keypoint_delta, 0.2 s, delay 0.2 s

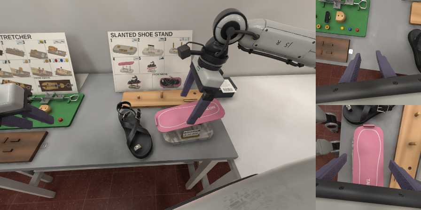R 106 349 310, -18 98 -3, -3 2 100, 124. L -349 314 216, -12 93 36, 95 0 31, 45. Head -18 48. Camera 494, 0 74 67, 100 0 0

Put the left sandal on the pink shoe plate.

R402493484463499530577508475 L500500500499501501499501501
